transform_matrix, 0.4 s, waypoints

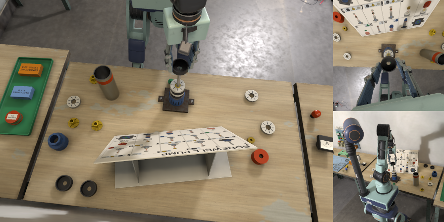R 409 102 249, 0 0 -100, 30 -95 0, 51. Base. Camera 799 93 784, -40 -3 -92, -10 99 1
matrix: 0.954 0.299 -0.005 0.409 0.299 -0.954 -0.004 0.102 -0.006 0.003 -1.000 0.249; gripper: 0.051
base: 0.000 0.000 0.000

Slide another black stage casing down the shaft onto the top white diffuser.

matrix: 0.954 0.299 -0.005 0.411 0.299 -0.954 -0.004 0.102 -0.006 0.003 -1.000 0.215; gripper: 0.047
